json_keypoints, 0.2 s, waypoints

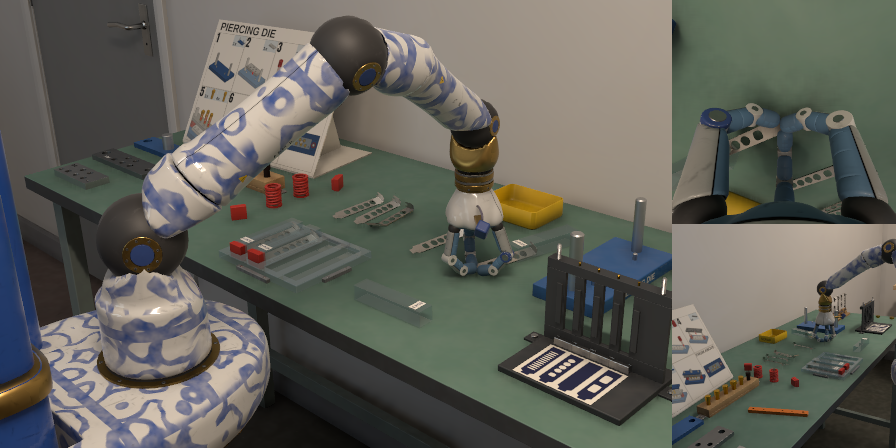R 584 -98 -2, 0 -1 -100, -30 95 -1, 5, tips 0 -14 132, 4 2 130, -12 8 131. Base. Camera -448 -943 663, 61 69 -40, 74 -67 -4
{"arm": {"points": [583.7, -96.7, 118.4, 587.9, -110.3, -1.4, 580.3, -86.1, -1.7], "thumb": [0.0, -14.0, 131.9], "index": [3.5, 1.9, 129.7], "middle": [-11.7, 7.9, 131.0]}, "base": [0.0, 0.0, 0.000]}

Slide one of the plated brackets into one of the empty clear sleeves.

{"arm": {"points": [583.8, -96.8, 117.2, 587.2, -107.8, -2.7, 581.2, -88.7, -3.0], "thumb": [0.0, -11.5, 130.5], "index": [3.0, 1.5, 129.3], "middle": [-9.8, 5.8, 129.7]}}
